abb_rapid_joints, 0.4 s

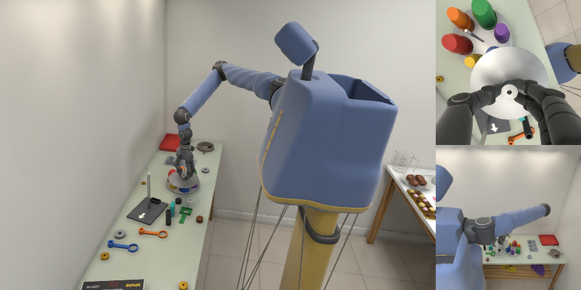R joints 86 63 -116 123 -66 -17 3, 537 -376 954, 0 0 -100, -81 58 0, 20, tips 0 -22 176, 15 18 178, -15 21 178. Torso joints 922. Base. Camera 407 1218 1979, -3 -89 -46, -100 -1 8
MoveAbsJ [86.2,62.6,-116.0,122.7,-65.5,-17.2,2.5], vmax, fine, tool0;
g_MoveTo 19.6;
Set_thumb [0.0,-22.4,176.1];
Set_index [15.2,18.4,177.8];
Set_middle [-15.2,21.0,178.3];
Set_torso [921.7];
Set_base [0.0,0.0,0.0];

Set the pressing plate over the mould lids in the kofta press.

MoveAbsJ [87.9,67.5,-117.3,121.9,-65.2,-16.1,-3.1], vmax, fine, tool0;
g_MoveTo 4.8;
Set_thumb [0.0,2.2,165.2];
Set_index [15.2,0.8,170.0];
Set_middle [-15.2,0.2,170.4];
Set_torso [920.1];
